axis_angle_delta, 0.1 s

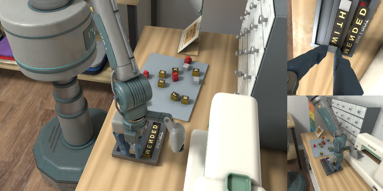R 401 -513 806, 0 0 -100, 99 -16 0, 23. Camera 489 -1059 1581, -8 71 -70, 100 9 -2

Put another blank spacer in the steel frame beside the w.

position: 0.0 0.1 -0.1; rotation: 0.02 -0.19 0.98 0.1; gripper: 0.0
